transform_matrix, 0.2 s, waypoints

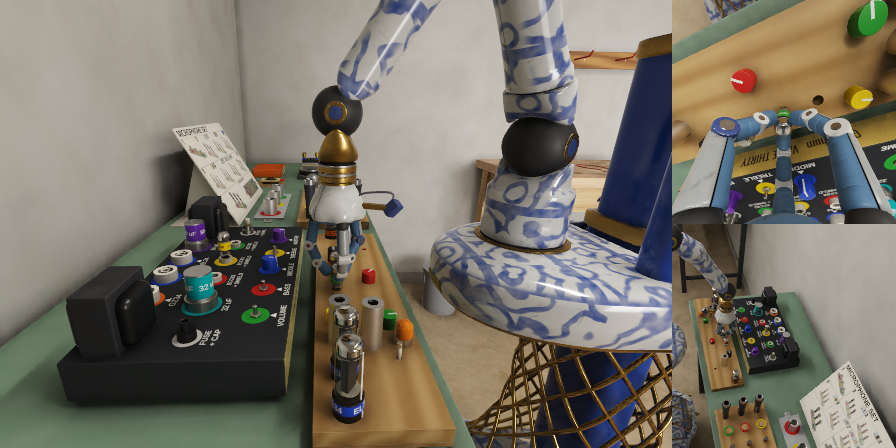R 405 57 62, -1 0 -100, 77 64 -1, 18, tips 0 -18 146, 14 8 147, -15 8 147. Base. Camera 435 577 318, -5 -95 -32, -100 5 1
matrix: -0.638 0.770 -0.010 0.405 0.770 0.638 0.003 0.057 0.009 -0.006 -1.000 0.062; gripper: 0.018; thumb: 0.000 -0.018 0.146; index: 0.014 0.008 0.147; middle: -0.015 0.008 0.147
base: 0.000 0.000 0.000

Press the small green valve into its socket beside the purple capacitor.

matrix: -0.636 0.772 -0.006 0.405 0.772 0.636 -0.003 0.057 0.002 -0.006 -1.000 0.066; gripper: 0.003; thumb: 0.000 -0.016 0.146; index: 0.011 0.007 0.145; middle: -0.012 0.007 0.145
base: 0.001 0.000 -0.001
